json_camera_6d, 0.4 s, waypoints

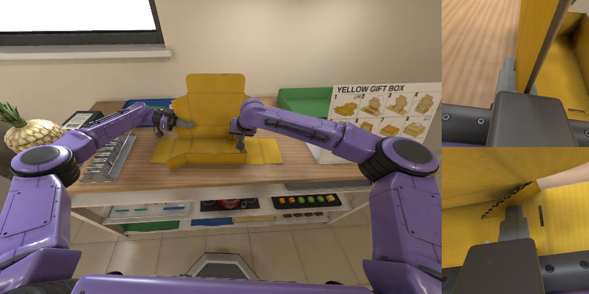R 69 -49 654, -15 26 95, 99 11 12, 0. L -132 -102 657, 96 18 21, 0 74 -67, 6. Base. Head 2 48. Camera 500, 0 -67 -74
{"right": {"position": [0.069, -0.049, 0.654], "rotation": [0.076, -0.959, 0.272, 0.986, 0.113, 0.123], "gripper": 0.000}, "left": {"position": [-0.132, -0.102, 0.657], "rotation": [0.276, -0.645, -0.712, 0.003, 0.742, -0.671], "gripper": 0.006}, "base": [0.000, 0.000, 0.000], "head": [0.033, 0.836]}

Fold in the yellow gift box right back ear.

{"right": {"position": [0.055, -0.056, 0.659], "rotation": [0.047, -0.963, 0.267, 0.995, 0.070, 0.076], "gripper": 0.000}, "left": {"position": [-0.131, -0.102, 0.657], "rotation": [0.271, -0.644, -0.715, 0.002, 0.744, -0.668], "gripper": 0.000}, "base": [0.000, 0.000, 0.000], "head": [0.033, 0.836]}
